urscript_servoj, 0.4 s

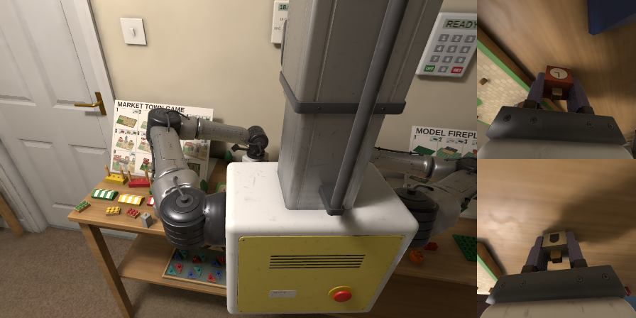R joints 76 64 -87 131 80 -87 62, 381 -269 20, 0 0 -100, 10 -100 0, 33. L joints 96 24 -106 106 -88 75 -59, 471 51 34, 0 0 -100, 63 -77 0, 39. Torso joints 422. Base. Camera -351 141 676, 83 -3 -56, -2 -100 1
servoj([1.3311, 1.1146, -1.5161, 2.2875, 1.3905, -1.5187, 1.0776]) # right
rq_move(165) # right
servoj([1.6813, 0.4131, -1.8575, 1.8533, -1.5368, 1.3124, -1.0353]) # left
rq_move(150) # left
set_torso([0.422])
set_base([0.000, 0.000, 0.0000])

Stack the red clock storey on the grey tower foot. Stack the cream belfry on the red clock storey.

servoj([1.3294, 1.1151, -1.5173, 2.2878, 1.3880, -1.5171, 1.0775]) # right
rq_move(187) # right
servoj([1.7754, 0.4242, -1.8214, 1.9073, -1.4438, 1.3568, -0.8242]) # left
rq_move(174) # left
